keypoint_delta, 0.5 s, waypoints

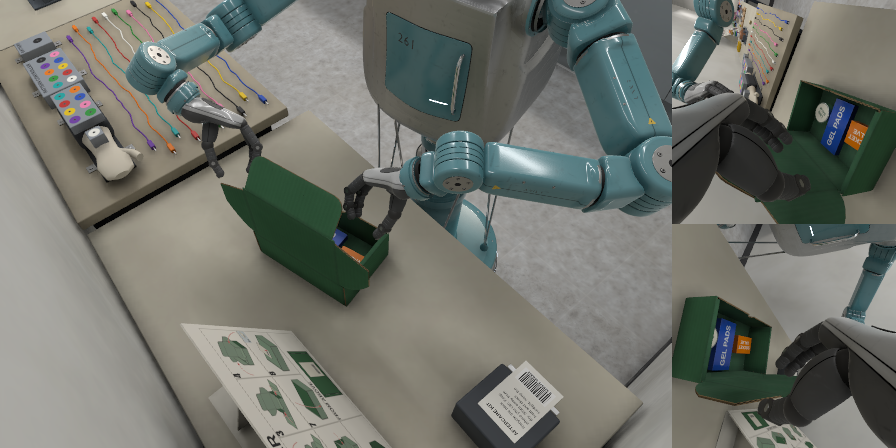R -241 672 623, 10 77 -63, 99 0 15, 42, tips 15 18 124, 21 75 125, 4 75 126. L 2 695 503, -38 88 -29, 63 2 -78, 42, tips 15 -19 125, 21 -75 125, 4 -75 125. Base. Camera 1700, -6 81 58, 100 8 0

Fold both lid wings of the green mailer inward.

R500500502502499499493500498t500500500i501500500m500500500 L523487418413475531473478566t500500500i500500500m500500500 B500500500
